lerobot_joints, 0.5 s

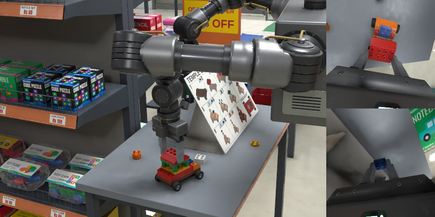R joints 102 40 -126 99 -61 5 -94, 519 -341 101, 0 0 -100, 88 -48 0, 31. L joints 97 18 -115 117 -64 -3 -112, 427 125 101, -2 -3 -100, -88 48 0, 62. Torso joints 743. Base. Camera -15 1354 788, 33 -87 -38, -94 -34 -4
{"right_j1.pos": 102.3, "right_j2.pos": 40.1, "right_j3.pos": -126.2, "right_j4.pos": 99.3, "right_j5.pos": -61.1, "right_j6.pos": 5.0, "right_j7.pos": -94.2, "right_grip.pos": 28, "left_j1.pos": 97.2, "left_j2.pos": 17.7, "left_j3.pos": -115.5, "left_j4.pos": 116.6, "left_j5.pos": -64.0, "left_j6.pos": -3.1, "left_j7.pos": -112.0, "left_grip.pos": 57, "t1.pos": 743.2, "forward.pos": 0.0, "left.pos": 0.0, "turn_left.pos": 0.0}

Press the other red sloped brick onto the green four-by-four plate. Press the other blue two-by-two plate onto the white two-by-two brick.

{"right_j1.pos": 102.4, "right_j2.pos": 40.1, "right_j3.pos": -126.1, "right_j4.pos": 99.2, "right_j5.pos": -61.1, "right_j6.pos": 5.0, "right_j7.pos": -94.2, "right_grip.pos": 0, "left_j1.pos": 97.3, "left_j2.pos": 17.7, "left_j3.pos": -115.4, "left_j4.pos": 116.9, "left_j5.pos": -64.2, "left_j6.pos": -3.1, "left_j7.pos": -111.7, "left_grip.pos": 68, "t1.pos": 743.0, "forward.pos": 0.1, "left.pos": 0.0, "turn_left.pos": 0.0}
